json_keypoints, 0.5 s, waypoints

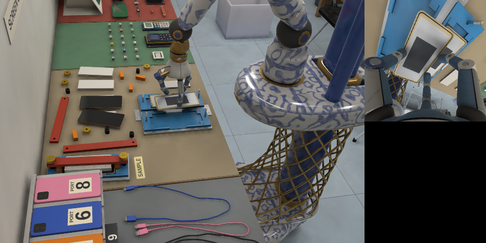R 433 -22 72, 0 0 -100, 5 -100 0, 65, tips 0 -51 146, 28 22 146, -28 22 145. Base. Camera 670 1032 892, -19 -73 -66, -98 19 7
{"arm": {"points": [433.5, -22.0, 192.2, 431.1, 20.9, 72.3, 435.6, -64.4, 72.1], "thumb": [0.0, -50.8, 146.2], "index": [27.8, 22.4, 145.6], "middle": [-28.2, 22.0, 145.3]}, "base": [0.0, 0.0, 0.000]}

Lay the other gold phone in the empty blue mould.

{"arm": {"points": [442.0, 30.6, 166.4, 441.9, 66.6, 46.6, 442.8, -4.1, 46.2], "thumb": [0.0, -37.4, 144.6], "index": [22.8, 13.2, 143.2], "middle": [-23.2, 13.4, 143.1]}, "base": [-0.1, 0.2, 0.000]}
